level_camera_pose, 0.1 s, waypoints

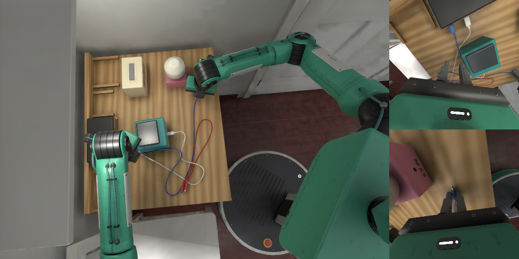R 10 963 363, -13 99 2, 98 14 -11, 12. L -210 818 97, 0 100 1, 48 0 88, 25. Base. Camera 977, 0 98 22, 100 0 0
R502741341487599502598514489012 L448705274500600501548500588025 B500500500

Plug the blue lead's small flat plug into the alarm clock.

R502742341499600501599501489011 L447705274499600500548500588025 B500500499
